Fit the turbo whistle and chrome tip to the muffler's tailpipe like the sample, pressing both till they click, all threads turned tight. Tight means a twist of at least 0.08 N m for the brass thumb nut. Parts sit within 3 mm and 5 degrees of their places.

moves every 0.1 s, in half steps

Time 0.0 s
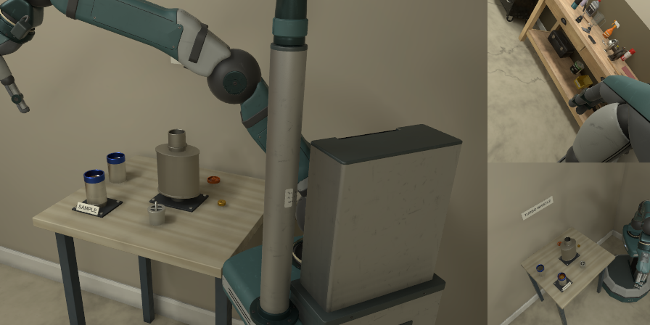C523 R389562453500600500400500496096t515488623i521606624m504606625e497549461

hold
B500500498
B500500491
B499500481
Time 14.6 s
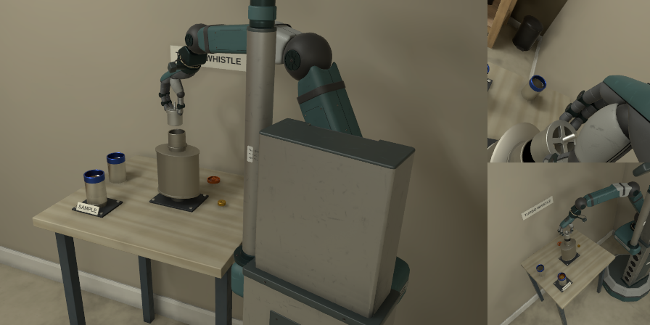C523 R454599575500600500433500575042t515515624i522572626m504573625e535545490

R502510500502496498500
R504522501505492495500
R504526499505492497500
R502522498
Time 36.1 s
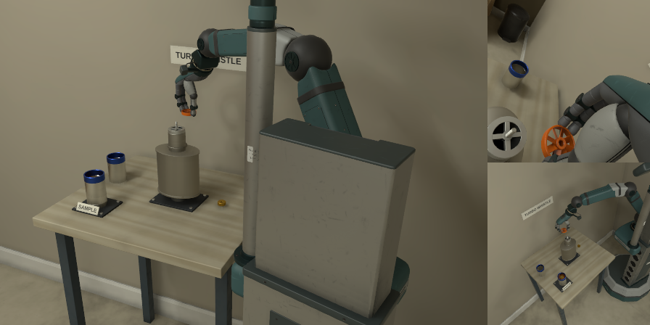C523 R461602585500600501439499579037t515513625i521565626m504566625e535547494

R456492443498488500500
R469512462498492500500t501515498i499491497
R482520478500496500500
R494516491
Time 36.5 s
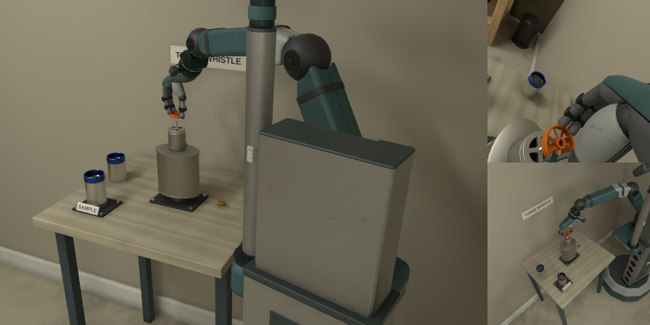C523 R454602577500600500434500575037t515514625i521565626m504566626e534546491

hold
R498500498500500500500
hold
hold
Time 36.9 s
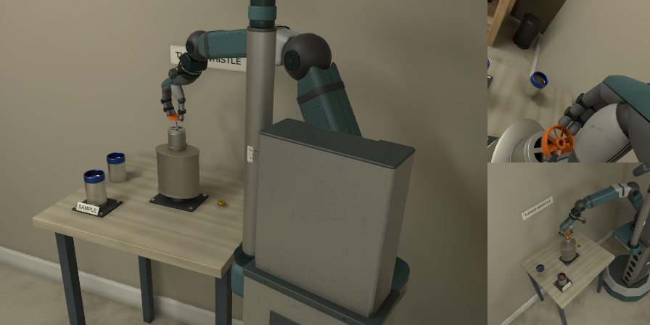C523 R454603576500600500434500575037t515514625i521565625m504566626e534545490

hold
R500506502
R500510502
R500514502
R500512500
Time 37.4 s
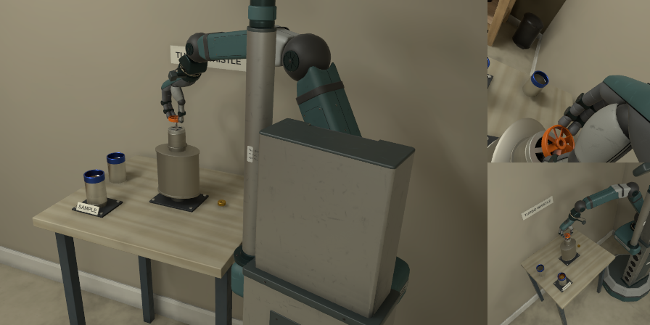C523 R454605576500600500434500575037t515514625i521565625m504566626e534546491

R500514500
R500516500
R502518500
R502516500
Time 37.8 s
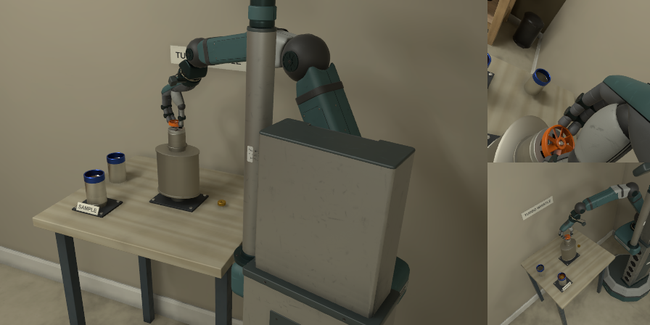C523 R454608576500600500434500575037t515514625i521565625m504566626e534546491

R500514500
R500512500
hold
hold
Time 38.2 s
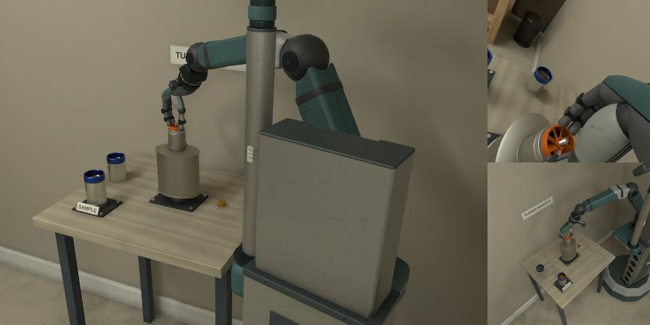C523 R454611577500600500434500575037t515514625i521565625m504566626e534546491

hold
Rt500507499i500496499m500497499
Rt500501500i500500501m500499500
Rt500498500i500502500m500502500
Rt500496500i500504500m500505500
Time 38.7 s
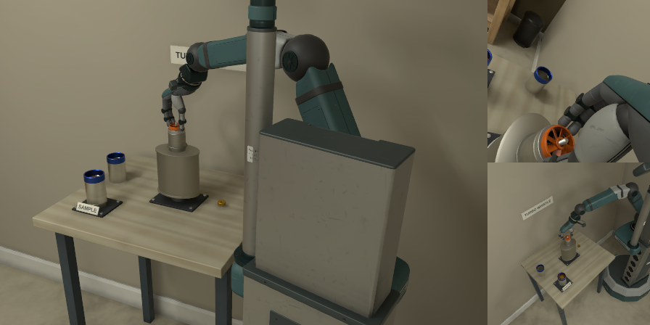C523 R454611577500600500434500575039t515512625i521567626m504567626e534546491

Rt500491499i500516499m500516499
Ri500517499m500516499
Rt500498500i500512500m500511500
Rt500505501i500504500
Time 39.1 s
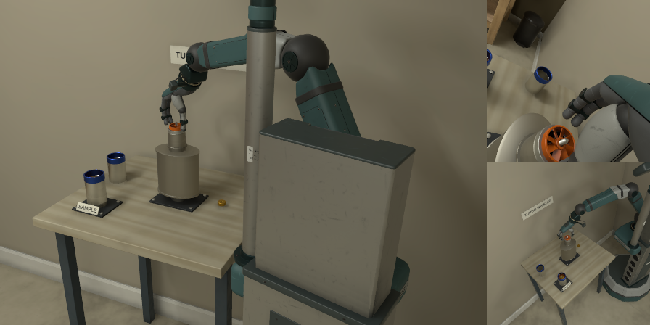C523 R454611577500600500434500575063t515504624i521583625m504582625e534546491

hold
Rt500505500i500499500
hold
hold
R500490498
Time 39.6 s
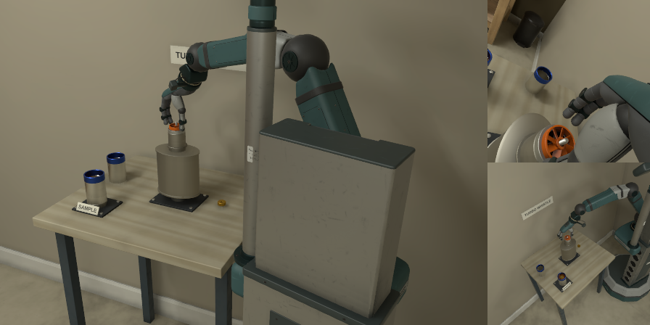C523 R454611577500600500434500575057t515511624i521582626m504583626e534546491

R500474498
R510464510500502500500
R531466528500508500500
R555490543500512500500
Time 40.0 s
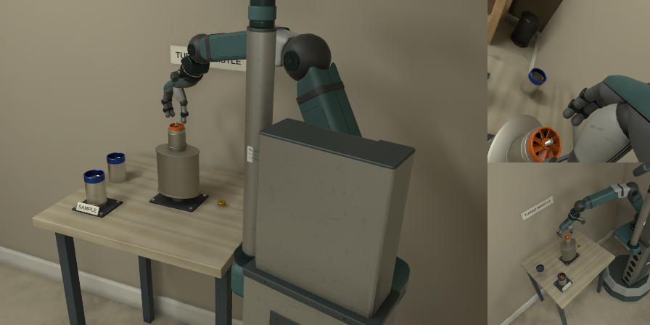C523 R457605579500600500436500577056t515511624i521582626m504583626e535546492

R573528544500514500500
R579562533500514500500
R576582516500512500500
R568592496500510500500
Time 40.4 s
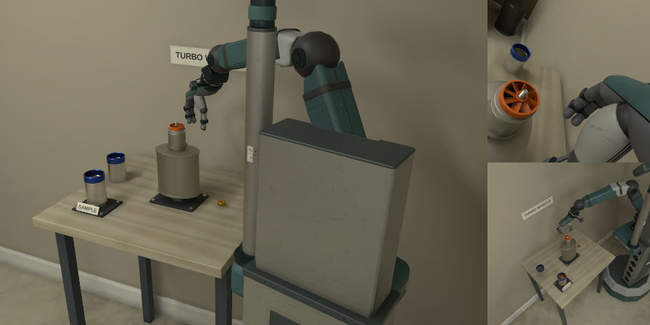C523 R471615586500600500444500583056t515511624i521582626m504583626e539545492

R558596482500508500500
R550598471
R542598463
R537600456
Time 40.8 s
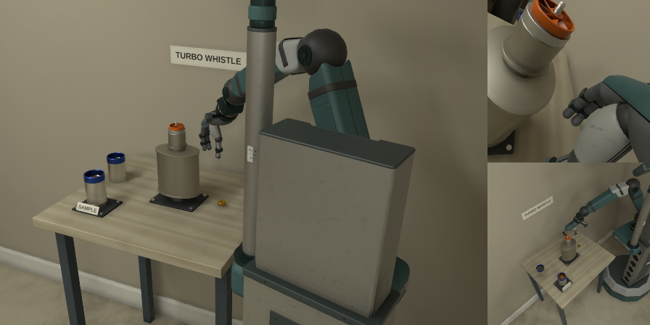C523 R482636580500600500447500585056t515511624i521582626m504583626e542543491

R531600453
R525592454
R516578458
R510562467500498500500
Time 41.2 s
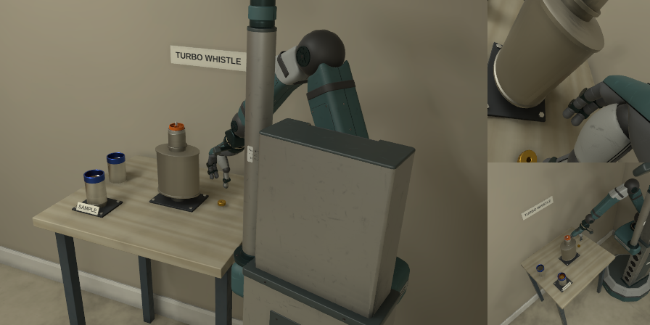C523 R487655571500600500447500585056t515511624i521582626m504583626e541544492

R506544481
R502526490
R501512496
hold
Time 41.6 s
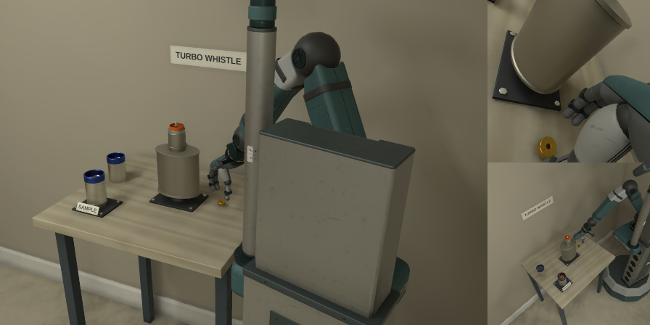C523 R488662568500600500446500584056t515511624i521582626m504583626e539545494

hold
hold
R501512496t500505500i500495500m500495500
R499524496
R499532496i500495500m500494500
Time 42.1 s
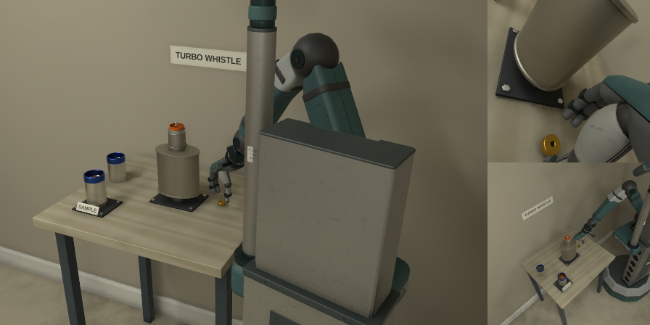C523 R488664567500600500446500584050t515514624i521579626m504579626e539546495

R500530498t500504500i500495500m500494500
R500524498t500504500i500495500m500494500
R500516500t500504500i500494500m500494500
Rt500504500i500494500m500494500
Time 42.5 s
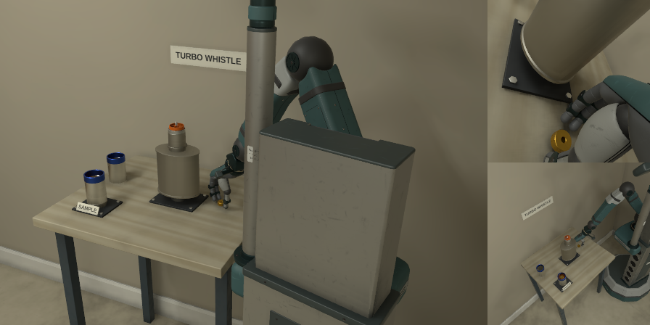C523 R488669567500600500446500584039t515519624i521573626m504573626e537548498

Rt500504500i500494500m500494500
R500500500t500504500i500494500m500494500
Rt500504500i500494500m500494500
Rt500504500i500494500m500494500
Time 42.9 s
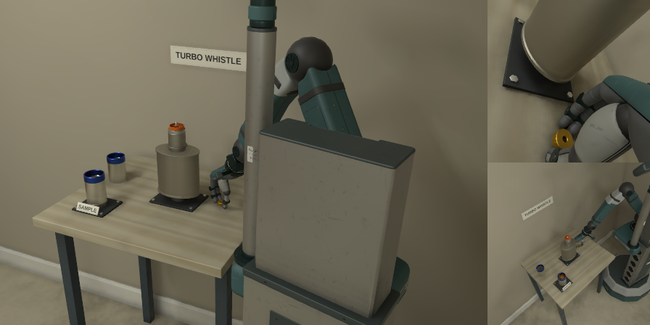C523 R488670567500600500446500584028t515523624i521566626m504565626e537548498

Rt500505500i500494500m500494500
Rt500505500i500494500m500494500
Rt500505500i500494500m500494500
Rt499500500m500499499
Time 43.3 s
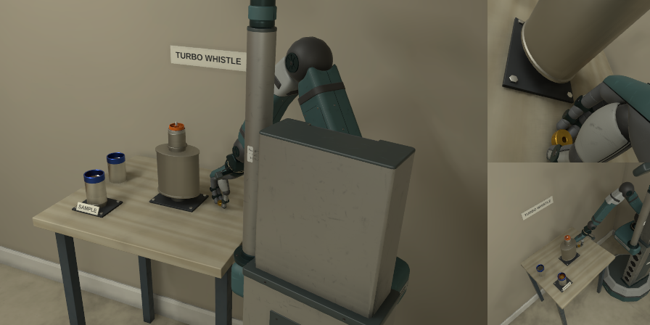C523 R488669567500600500446500584019t516526625i521560626m504560626e537548498

Rt500508498i500495498m500497498
Rt501517495i500492496m501495497
Rt502523493i499489495m501493497
R500496500t502521494
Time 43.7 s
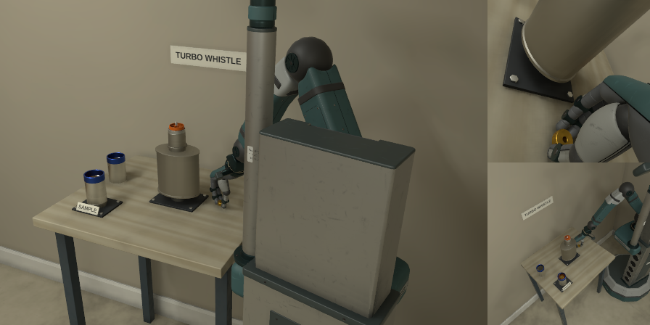C523 R488670567500600500446500584016t516528624i521558625m504560626e537548498

R500484500i499488496m500491497
R500466502
R499444508m500491496
R494424519
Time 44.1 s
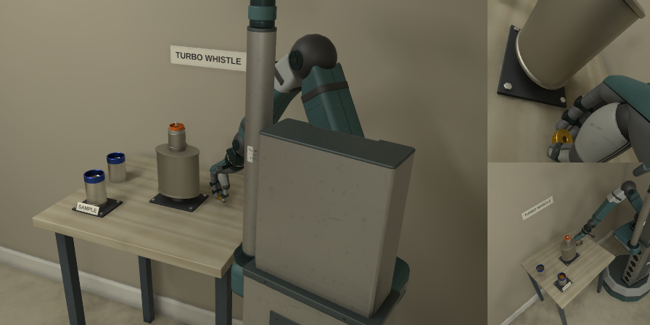C523 R488663568500600500446500584015t516528624i521558625m503559626e539546495

R491412529500502500500
R487406536
R484404542
R480404543
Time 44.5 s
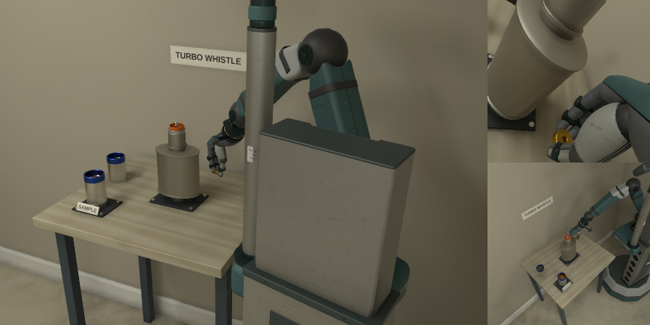C523 R485644575500600500447500585015t516528624i521558625m503559626e543543490

R476406540
R471406537
R464406532500498500500
R458408527500496500500
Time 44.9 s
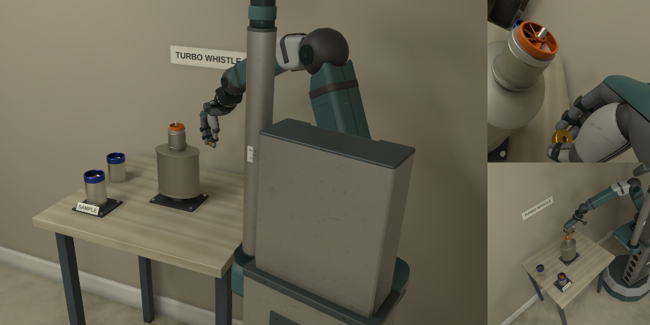C523 R479624583500600500446500584015t516528624i521558625m503559626e542543490

R450410517500494500500
R442414505500492500500
R433422487500490500500
R428438474500486500500t500520494
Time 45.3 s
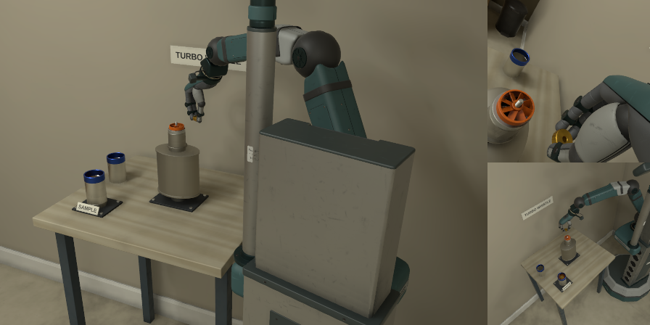C523 R467606584500600500442501581015t516528624i521558625m503559626e538545492

R434460463500486500500
R445484459500488500500
R462504466500492502500
R478514478
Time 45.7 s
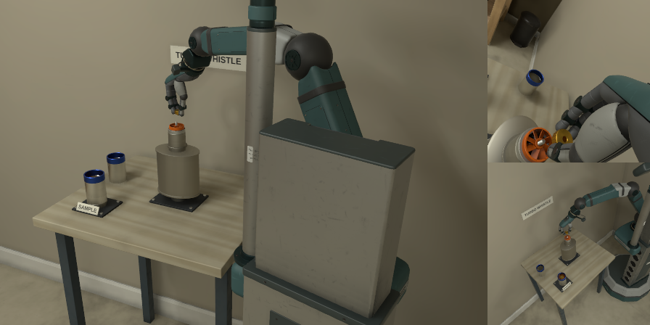C523 R456601577500600500435500576015t516528624i521558625m503559626e535545491

R490512488500498500500
hold
hold
hold
R500508500
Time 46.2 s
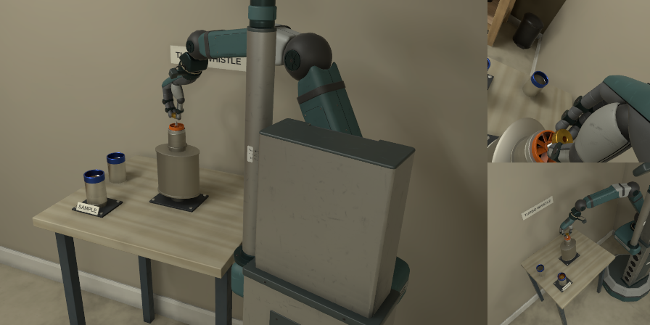C523 R454603576500600500434500575015t516528624i521558625m503559626e535545490

R502514498
R502514498
R502510500
R500508500
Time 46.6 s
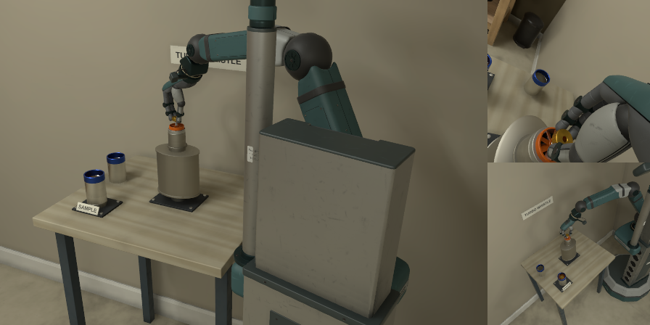C523 R455606576500600500434500575015t516528624i521558625m503559626e535545490

R500510500
R500510498
R500508500
hold
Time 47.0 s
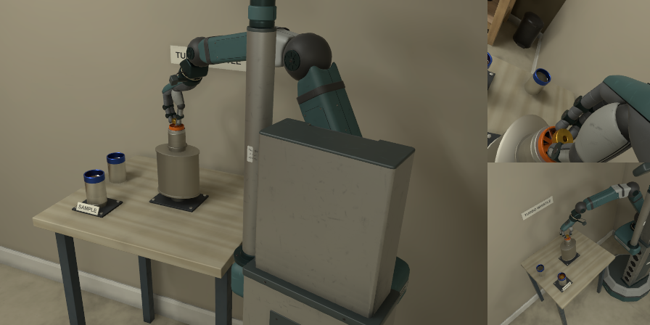C523 R454607576500600500434500575015t516528624i522558625m503559626e534545490

R502504500500500500500
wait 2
Rt500510498i499494498m501496499
R501502504t500499500i500499500m500499500
R501502506t500498500i500502500m500502500
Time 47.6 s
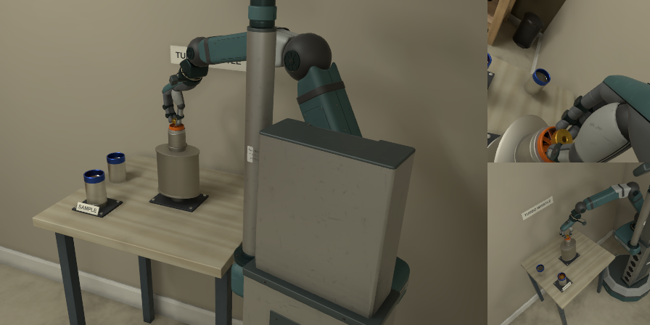C523 R454607576500600500434500575018t516526625i522558626m504559626e534545490

R499502506t500497500i500504500m500504500
R497502506t499492499i500515499m500514499
R495500505t499489499i500517499m500514499
R491500502t499490499i500512500m500510500
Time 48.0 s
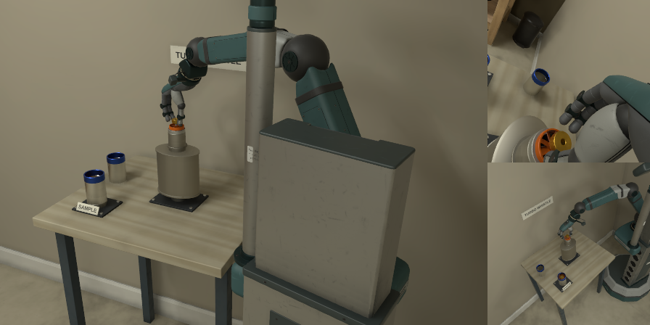C523 R454608577500600500434500575040t515517624i522573625m503572625e534546491

R486500497500498500500t499497500i500504500
R478500496500496500500t500504500
R472500499500496500500m501500500
R471500513
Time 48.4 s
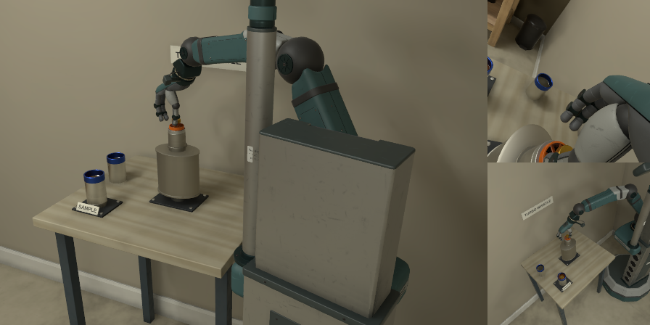C523 R449608577500600500432500574042t515517624i522574625m504574625e531548493

R477500526t500503501
R491500537500502500500t499504500
R511500539500506500500t498505500
R529500528502506500500t494504500
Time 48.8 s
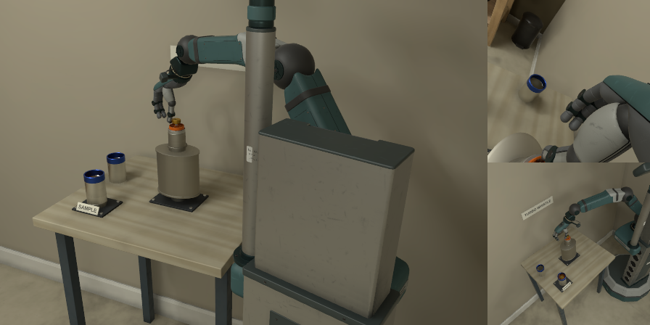C523 R448607584500600499435501576035t520524624i522574625m504574625e528552498

R541502512502506500500t493499500
R541502489t493495500
R530502471t495492501
R509500461500496500500t498491501
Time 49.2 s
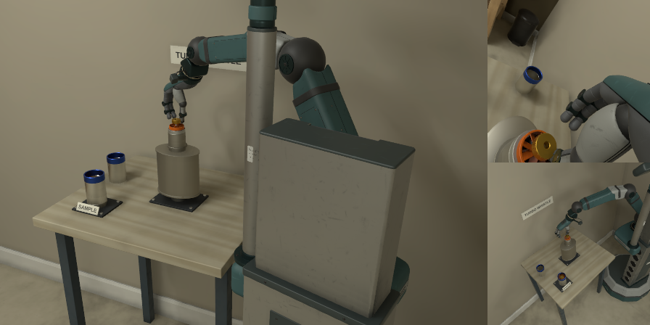C523 R455608582500600500436500577036t511523624i522574625m504574625e532548495

R491498462500494500500t500493501
R475500473500494500500t503495500
R464500487500494500500t505498500
R464502507t505501500
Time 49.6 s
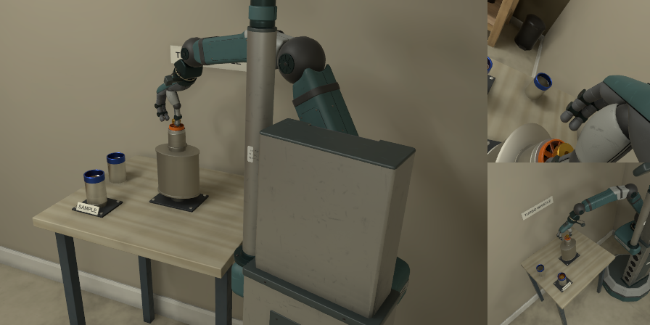C523 R449608577500600500432500574046t513513625i522574625m504574625e532547493

R471500525t504504500
R489500537500504500500t503506500
R509500540500506500500t500507499
R529500530500506500500t496507499
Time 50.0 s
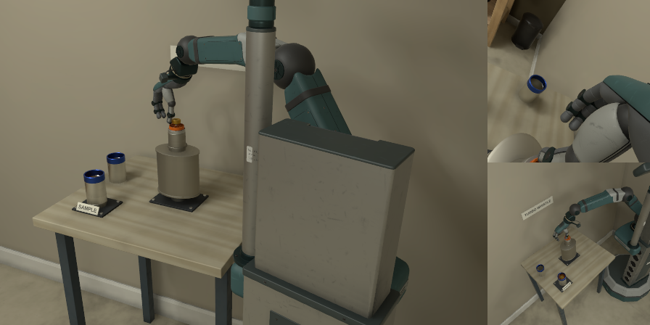C523 R448607584500600500434500575038t523521624i522574625m504574625e528552497

R540502514500506500500t492503499
R540502491t490497500
R532502471t492492501
R514502460500496500500t496490502
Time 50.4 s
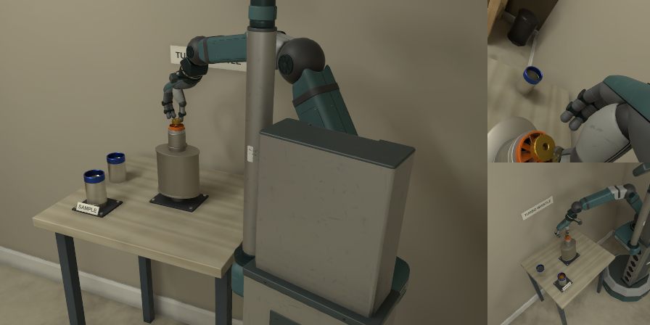C523 R455608582500600500436500577034t511525623i522574625m504574625e532548495

R493500460500494500500t500490502
R475500471500494500500t503493501
R464500487500494500500t505497501
R464502507t506500501
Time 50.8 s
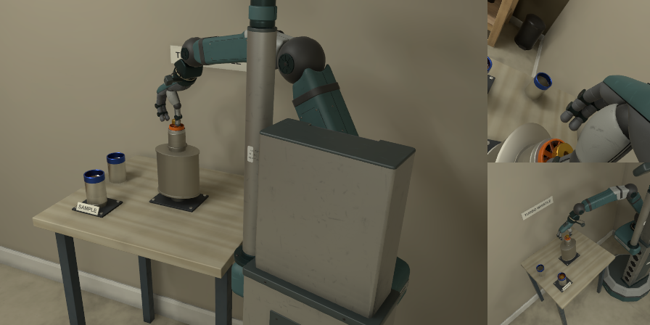C523 R449608577500600500433500574046t512513625i522574625m504574625e532548493

R471502525t505503500
R489500537500502500500t503506500
R509500538500506500500t500508499
R527500529500506500500t496508499
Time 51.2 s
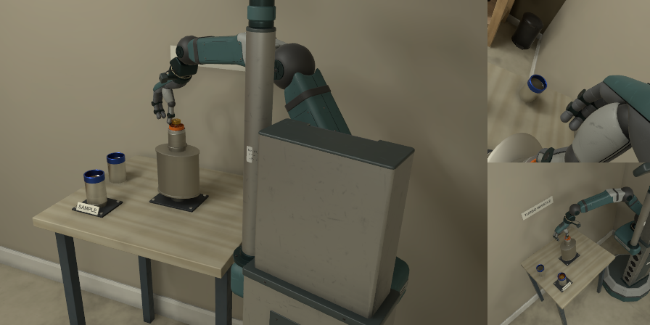C523 R448608583500600500434500576039t524520624i522574625m504574625e528552497

R540502516500506500500t491506499
R542502492t489499500
R534502472t491494501
R514502460502496500500t496491501
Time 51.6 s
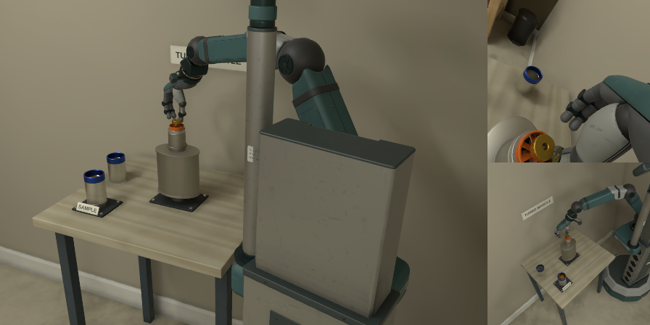C523 R455608582500600500436500577034t511525623i522574625m504574625e532549495

R493500460500494500500t499491501
R475500471500494500500t503492501
R464500485500494500500t505496501
R462502505t506500501
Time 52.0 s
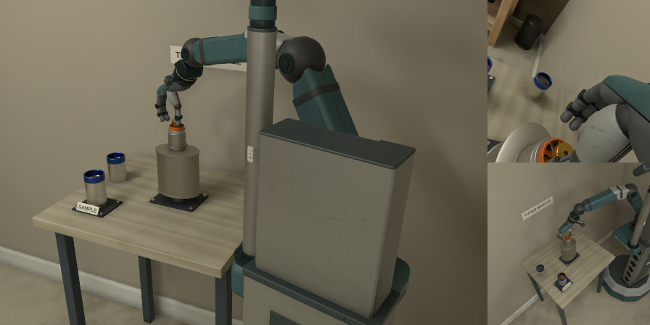C523 R450608577500600500433500574046t512513625i522574625m504574625e532547493

R469500523t506503500
R489500537500502500500t504506500
R509500540500506500500t501508500
R527500531500506500500t497507500
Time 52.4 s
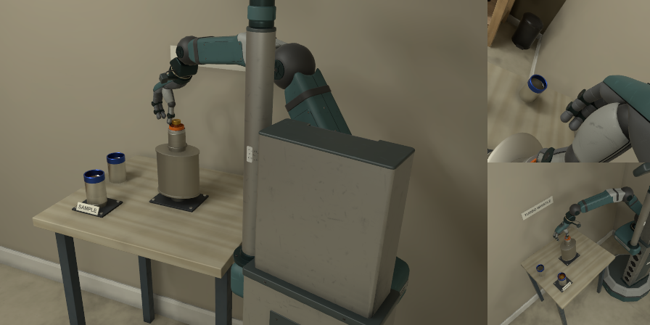C523 R447608583500600500434500575039t524520625i522574625m504574625e528552497

R540502516500506500500t492505500
R542502494t490499500
R533502474t491493500
R514502460500496500500t495490501
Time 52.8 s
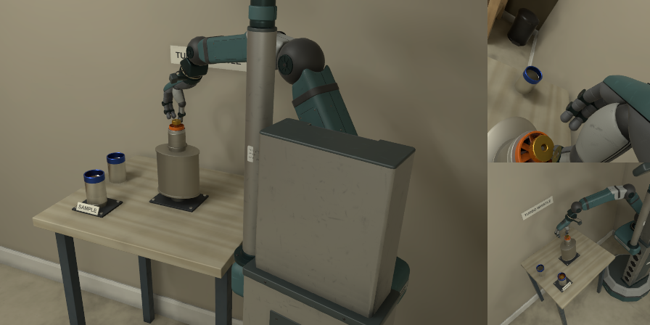C523 R455608582500600500436500577033t511526623i522574625m504574625e532549495

R498502459500494500500t498489501
R493500472t502492501
Rt505495500
Rt505499500
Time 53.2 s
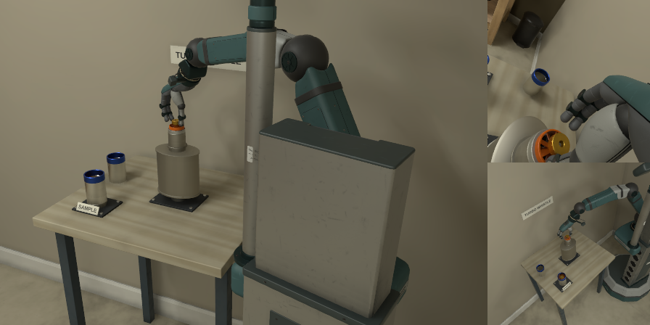C523 R454608577500600500434500575043t512516624i522574625m504574625e533546492

Rt503502500
R498500500t502503500
R483500495500498500500t501503500
R469500494500494500500
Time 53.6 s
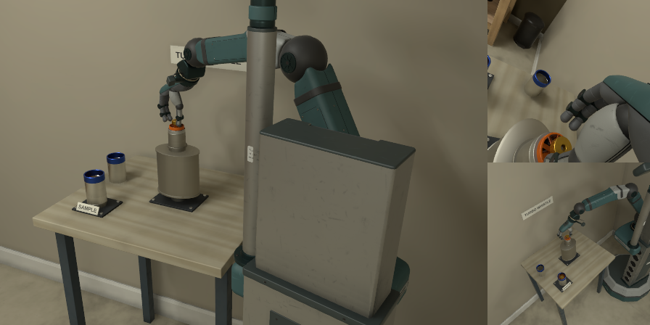C523 R451608577500600500433500575042t514517624i522574625m504574625e533547492

R462500507t501503500
R465500524t501504500
R485502538500502500500t500505500
R509500540500506500500
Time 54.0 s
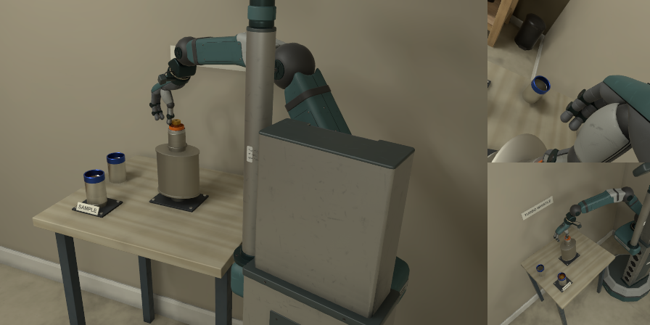C523 R446608582501600500433501574038t518521625i522574625m504574625e528551497

R531500532502508502500
R544500516502508502500t496500500
R544500492500504500500t496498500
R536500470t496495500
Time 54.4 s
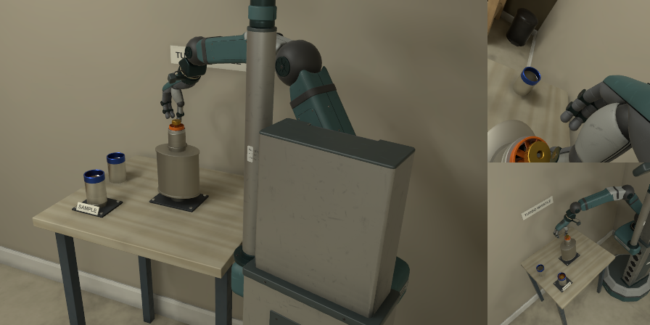C523 R454608584500600500436500577034t514525624i522574625m504574625e531550497

R514500458500496500500t499494500
R494500456500494500500t501493500
R472500466500492500500t502495500
R458500484500492500500t503498500
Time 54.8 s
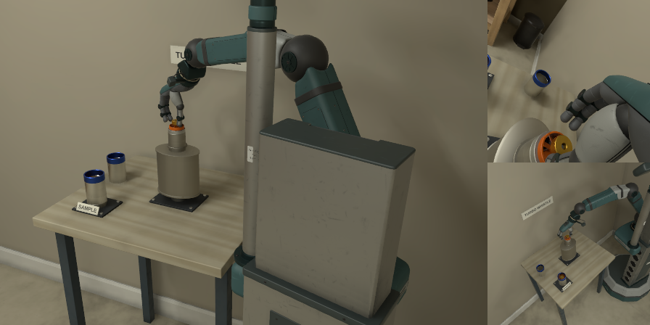C523 R452608576500600500433500574042t513517624i522574625m504574625e533547492

R458500508
R469500527t502502500
R489500539500504500500t501503500
R508500542500506500500t499504500
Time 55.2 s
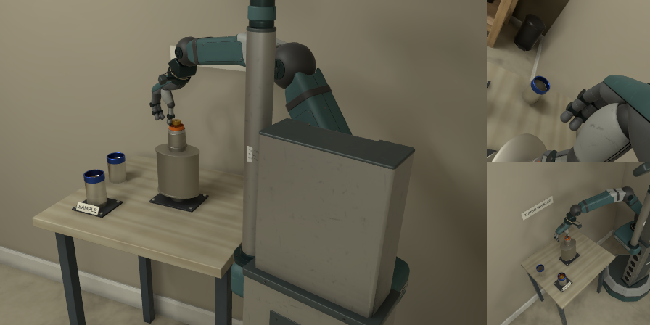C523 R446608582500600500433500574041t520518624i522574625m504574625e528551497

R531500532500508500500t496503500
R544500516500506500500
R545500490500504500500t493498500
R536500470502500500500t494494501
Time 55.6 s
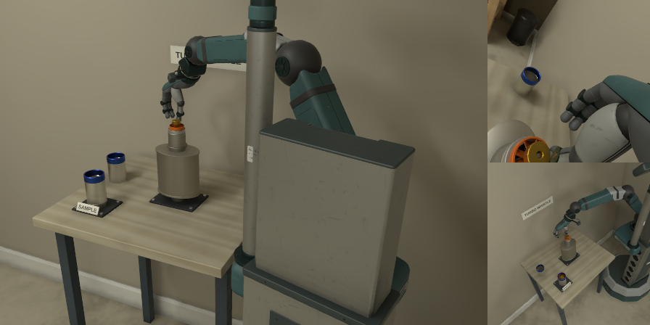C523 R454608584500600500436500577035t513524624i522574625m504574625e531550497

R515502454505486495500t497492501
R497500451510472490500
R493500464515468486500t502498500
R497498481515468486500t503500500
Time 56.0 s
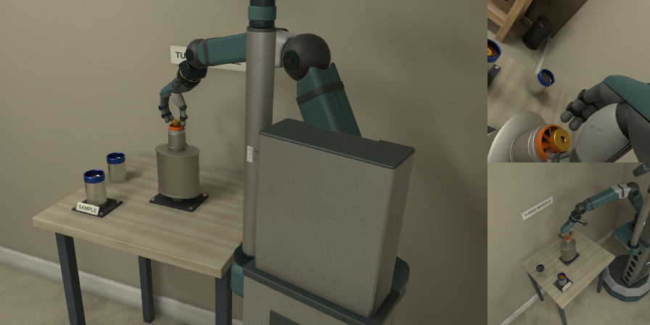C523 R455608576507599509423499564041t513518624i522574625m504574625e534546490

R498498487517470487500t503501500
R498500491517472487500
R499500494510482492500
hold
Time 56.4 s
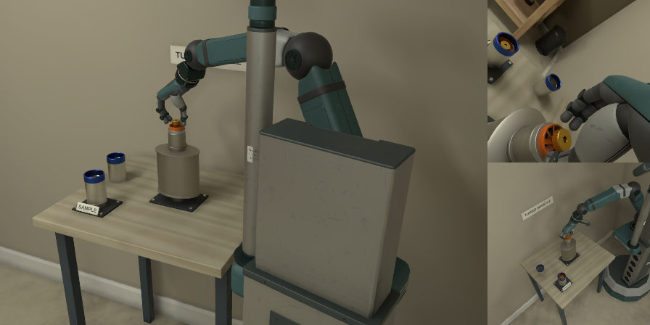C523 R454608575512597519414500551040t515519624i522574625m504574625e535545489

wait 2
Rt500505500i500496500m500495500
hold
Rt500505500i500496500m500495500
Rt500505500i500496500m500495500
